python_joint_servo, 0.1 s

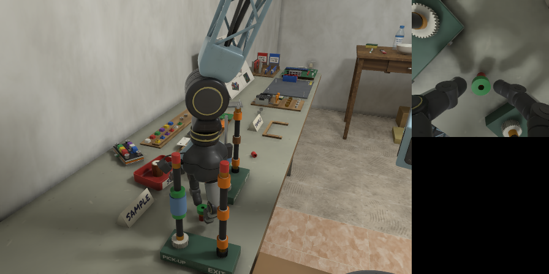R joints -44 42 -5 117 1 20 69, 516 361 43, 5 -2 -100, 86 -51 6, 38, tips 0 -32 176, 30 123 158, 0 29 178, -30 124 157. Torso joints 528. Camera 180 830 499, 51 -74 -43, -82 -57 0
arm.servo_j([-0.770, 0.730, -0.091, 2.036, 0.024, 0.354, 1.211])
arm.gripper.move(0.038)
arm.move_thumb(0.000, -0.032, 0.176)
arm.move_index(0.030, 0.123, 0.158)
arm.move_middle(0.000, 0.029, 0.178)
arm.move_ring(-0.030, 0.124, 0.157)
torso.move(0.528)

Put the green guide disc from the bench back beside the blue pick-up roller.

arm.servo_j([-0.769, 0.730, -0.091, 2.037, 0.024, 0.351, 1.211])
arm.gripper.move(0.037)
arm.move_thumb(0.000, -0.030, 0.176)
arm.move_index(0.030, 0.126, 0.156)
arm.move_middle(0.000, 0.027, 0.178)
arm.move_ring(-0.030, 0.125, 0.157)
